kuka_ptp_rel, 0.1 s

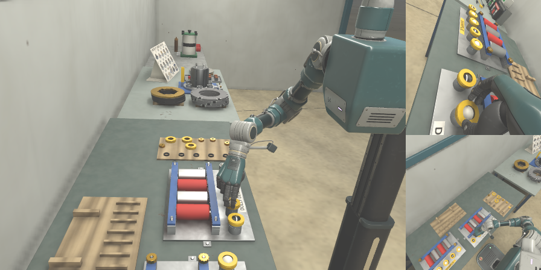R joints 6 42 -43 121 44 -58 -17, 336 -40 68, -1 -1 -100, 40 91 -1, 35, tips 15 24 124, 24 74 125, 6 74 125, -10 42 59, -22 41 54. Torso joints 871. Base. Camera 495 815 693, -5 -91 -42, -100 3 5

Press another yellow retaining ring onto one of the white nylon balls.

GRIP(33.5)
SET_thumb({thumb_x 0.0, thumb_y -1.1, thumb_z 0.2})
SET_little({little_x -0.5, little_y -0.3, little_z 1.0})
